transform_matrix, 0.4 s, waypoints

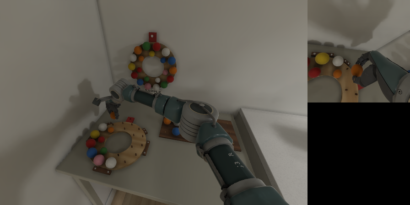R 702 129 94, 0 -1 -100, 84 55 0, 36, tips 15 21 124, 24 72 125, 7 71 125, -10 42 56, -22 42 51. Base. Head -7 36. Camera 142 -12 559, 81 -10 -58, -13 -99 0
matrix: -0.550 0.835 0.001 0.702 0.835 0.550 -0.005 0.129 -0.005 -0.002 -1.000 0.094; gripper: 0.036; thumb: 0.015 0.021 0.124; index: 0.024 0.072 0.125; middle: 0.007 0.071 0.125; ring: -0.010 0.042 0.056; little: -0.022 0.042 0.051
base: 0.000 0.000 0.000
head: -0.130 0.620

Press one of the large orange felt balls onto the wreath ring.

matrix: -0.553 0.833 0.006 0.705 0.833 0.553 0.000 0.151 -0.003 0.005 -1.000 0.083; gripper: 0.021; thumb: 0.016 0.038 0.120; index: 0.023 0.062 0.123; middle: 0.006 0.062 0.122; ring: -0.010 0.041 0.057
